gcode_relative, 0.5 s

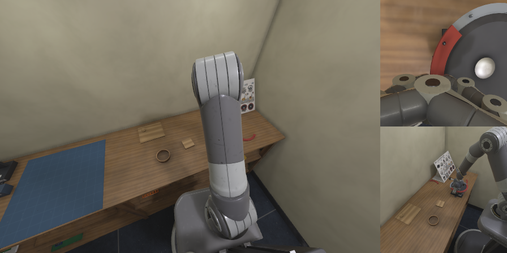R 501 -146 123, 15 -17 -97, 13 -97 19, 7, tips 0 -26 168, 30 -52 60, 0 5 174, -30 -54 57. Base. Camera 16 141 864, 64 -13 -75, -20 -98 0

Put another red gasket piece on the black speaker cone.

G91 G1 X0.0 Y0.0 Z0.0 A0.0 B0.0 C0.0 S17.1
M100 (thumb) 0.0 -4.5 -1.5
M100 (middle) 0.0 2.5 1.6
